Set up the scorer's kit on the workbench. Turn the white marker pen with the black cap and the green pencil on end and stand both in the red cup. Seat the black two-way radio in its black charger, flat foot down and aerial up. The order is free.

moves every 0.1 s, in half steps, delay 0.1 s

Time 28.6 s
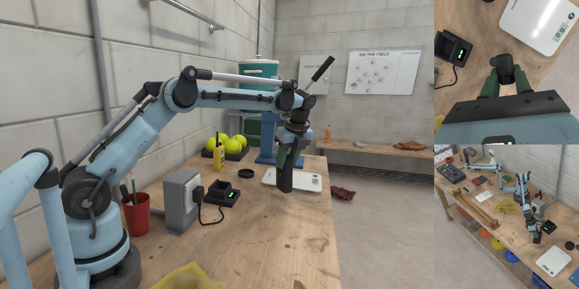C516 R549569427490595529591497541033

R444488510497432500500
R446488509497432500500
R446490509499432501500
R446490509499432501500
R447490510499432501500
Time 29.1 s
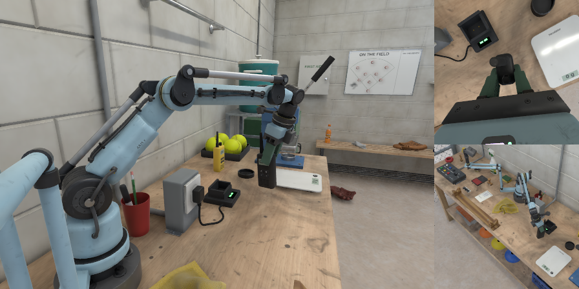C516 R535566430476596518555498583033

R447488510499432501500
R449490509499432501500
R449490509499432501500
R450490508497432503500
R450490508497432503500
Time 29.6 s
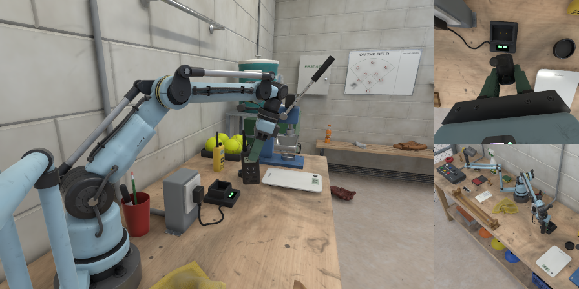C516 R523564432470595501502500600033

R450490508497432503500
R453492508498434504500
R454492509498434504500
R456494508498434504500
R456494508498432504500
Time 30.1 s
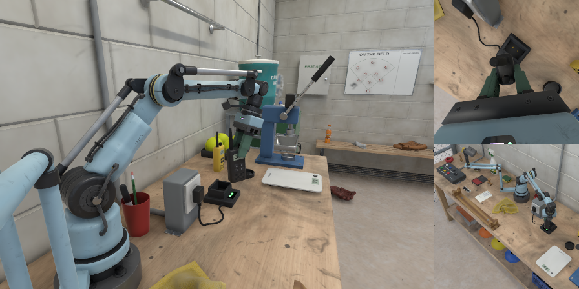C516 R511562434473595482448501586033

R459496508497432506500
R460498510496434504500
R464504508496442504500
R471512507496452504500
R483518505497468506500
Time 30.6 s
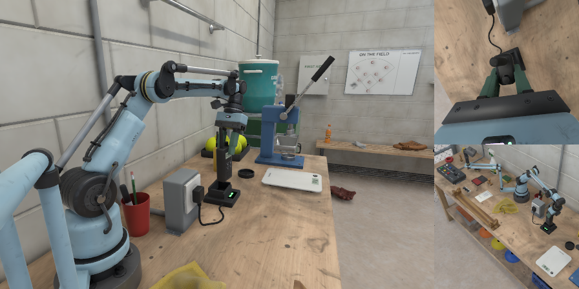C516 R502562436483593468412500548033

R490518504497482503500
R496512501
R499504501500498500500
R500500500
hold
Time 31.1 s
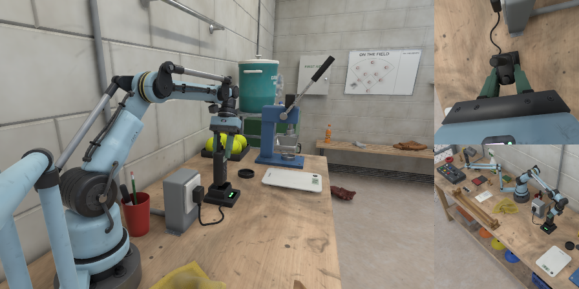C516 R500565436485592465407499537033

hold
R501506499
R501514499501502499500
R500526500
R500534500
R500538500
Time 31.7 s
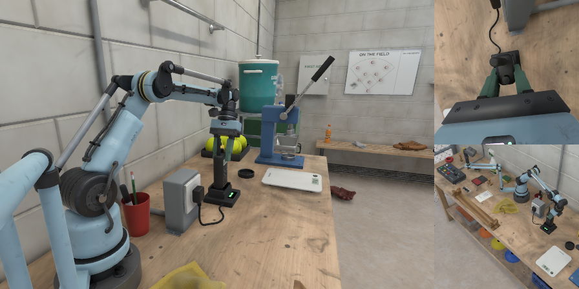C516 R500570436486593466407500538033

R500534500
R500524500
R500514500
hold
hold
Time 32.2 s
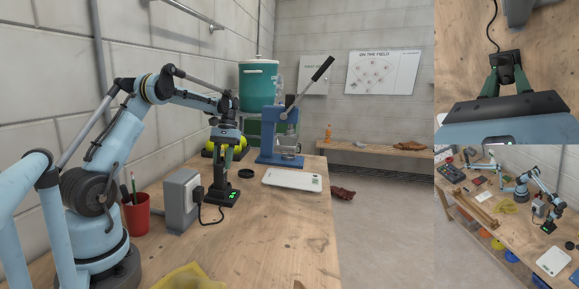C516 R500575436485593465407500538033

R500498500
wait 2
R500500500
R500500500500500500527
hold
R500500500
hold
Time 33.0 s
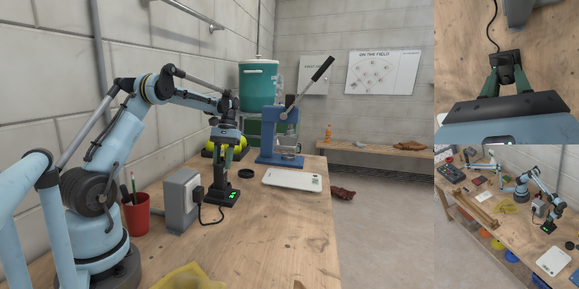C516 R500575436486593466407500538033

hold
hold
hold
R503486506
R505470512
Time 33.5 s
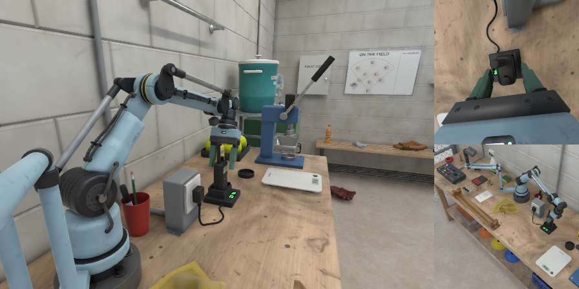C516 R500575436486593465407500538060

R508450520
R510438526500500500534
R511432536512500495500
R513438547529500487500
R515448554542500483500
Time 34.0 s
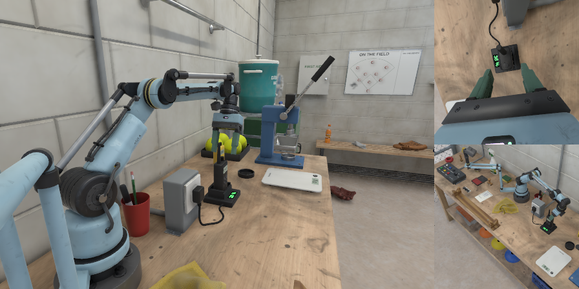C516 R502561444489595472407500538074

R516458556545500481500
R514472544537500485500
R508484533527500488500
R505494517516500494500
R502498509
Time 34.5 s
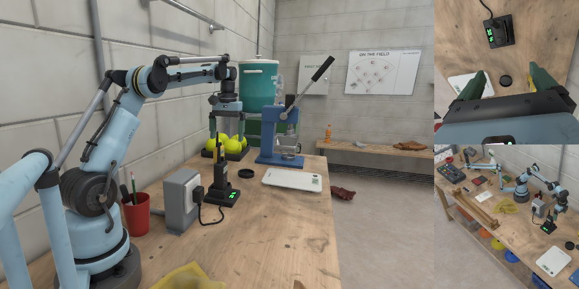C516 R505554453500600499407500538094

hold
hold
hold
hold
hold
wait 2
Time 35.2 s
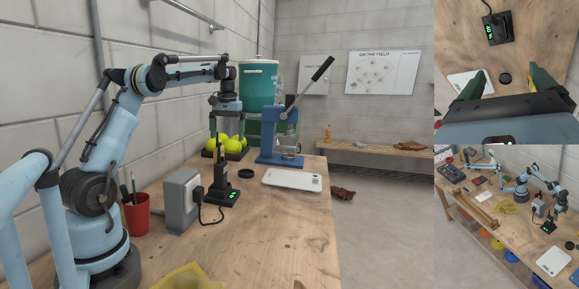C516 R505554453500600500407500538094

hold
hold
hold
hold
hold
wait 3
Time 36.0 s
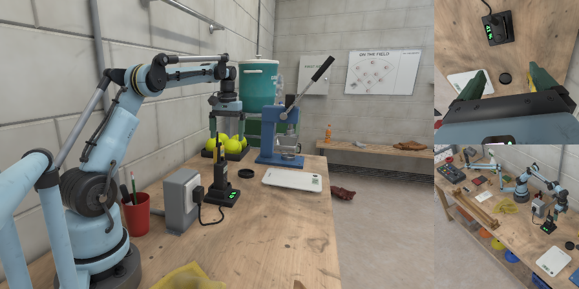C516 R505554453500600500407500538094

hold
hold
hold
hold
hold
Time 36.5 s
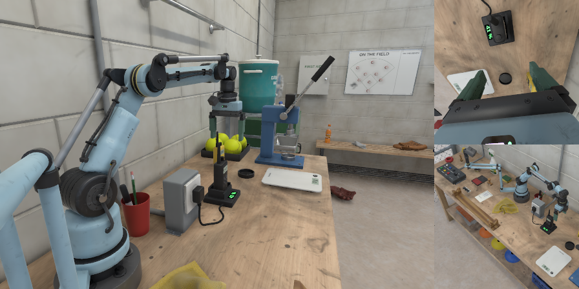C516 R505554453500600500407500538094

done
